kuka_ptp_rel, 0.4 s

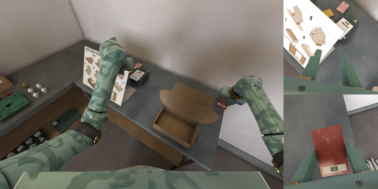R joints 20 41 -5 88 64 -106 71, 479 -489 131, 26 -18 -95, -59 -81 -1, 54. L joints 39 -7 -21 102 36 -125 63, 568 94 302, 64 0 -77, -1 -100 0, 36. Torso joints 428. Base. Head 0 52. Camera 114 -1 659, 62 0 -78, 0 -100 0

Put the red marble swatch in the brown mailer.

R: PTP_REL {A1 -22.80, A2 9.16, A3 13.50, A4 20.49, A5 9.53, A6 -1.43, A7 7.02}
R: GRIP(44.4)
